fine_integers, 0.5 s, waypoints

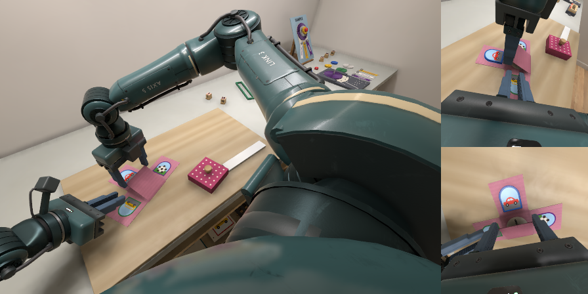R 466 -190 60, 0 1 -100, 18 -98 0, 72. L 432 -114 57, 15 -83 -53, -98 -18 1, 14. Base. Head -54 45. Camera 78 -66 482, 42 -57 -70, -80 -59 0
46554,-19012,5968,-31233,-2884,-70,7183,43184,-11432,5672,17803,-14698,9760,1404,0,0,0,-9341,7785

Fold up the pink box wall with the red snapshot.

46798,-18974,5541,-31227,-2890,-113,8553,43125,-11367,5654,17801,-14698,9743,1404,-11,-7,0,-9331,7784
